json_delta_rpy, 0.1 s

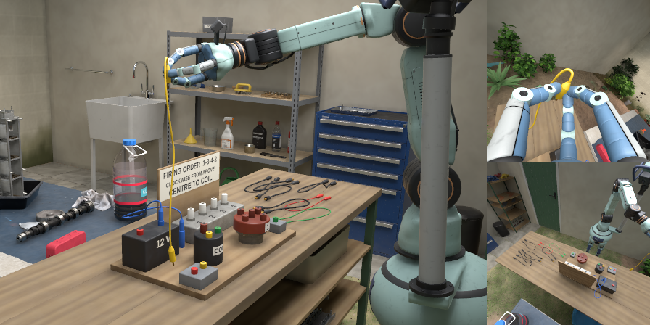R 499 359 1404, 48 84 -24, 86 -50 -2, 6, tips 0 -21 146, 5 2 146, -6 2 146. Base. Camera -247 1282 1491, 50 -84 -24, -85 -52 3

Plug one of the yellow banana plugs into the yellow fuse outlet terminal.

{"arm": {"grip": 0.08}, "base": {"forward": -0.1, "left": 1.2, "turn_left": 0.0}}
